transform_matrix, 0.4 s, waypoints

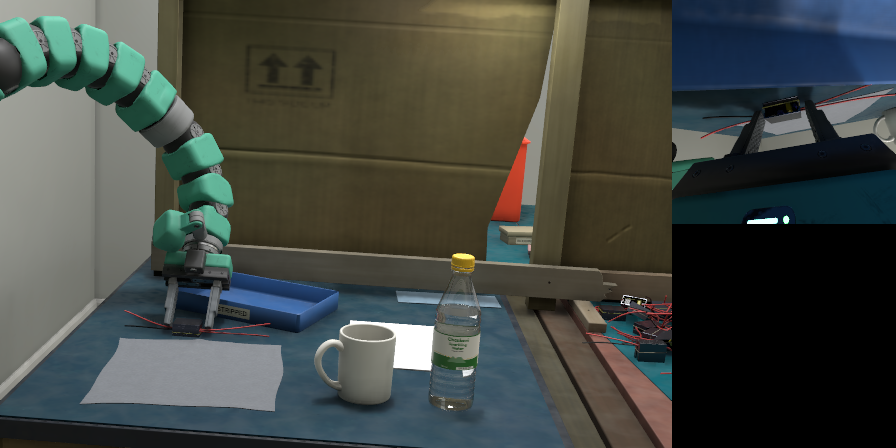R 490 162 20, 0 -69 -73, 100 0 0, 57. Camera 782 -1292 512, -4 98 -21, 100 5 6
matrix: 0.001 1.000 -0.001 0.490 0.725 -0.001 -0.688 0.162 -0.688 -0.001 -0.725 0.020; gripper: 0.057

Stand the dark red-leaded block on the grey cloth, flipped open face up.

matrix: -0.003 1.000 0.000 0.490 0.732 0.002 -0.681 0.162 -0.681 -0.002 -0.732 0.020; gripper: 0.035
